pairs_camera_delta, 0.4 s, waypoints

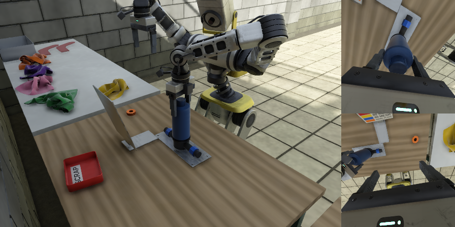R -107 -275 1016, 3 86 51, -65 -37 66, 110. L 39 -18 942, 3 86 51, 67 -40 63, 71. Base. Camera 644, -3 -86 -51

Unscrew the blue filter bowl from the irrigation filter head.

R: position x=+0 y=+0 z=+0 | L: position x=+0 y=+1 z=+0 rotation rx=+0.0 ry=-0.8 rz=-0.5 grip=+11 | base forward=+0 left=+0 turn_left=+0.0
